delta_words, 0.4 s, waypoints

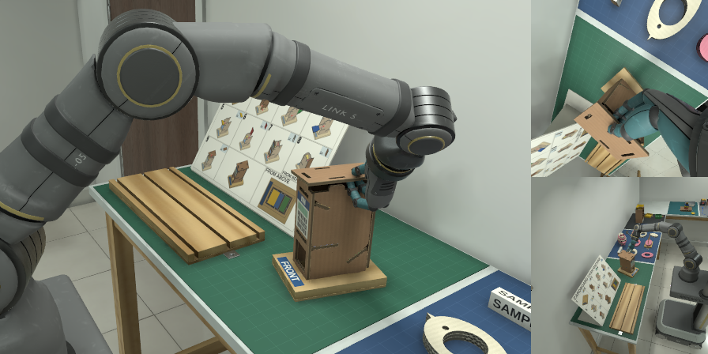R 148 304 740, -30 19 94, 7 98 -17, 4, tips 12 31 105, 18 47 106, 3 47 106. Base. Camera 473, 1 38 92, 100 -3 0

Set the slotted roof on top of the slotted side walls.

R right 2 up 1 near 6 open 7t500497500i500503500m500504500 B500500500
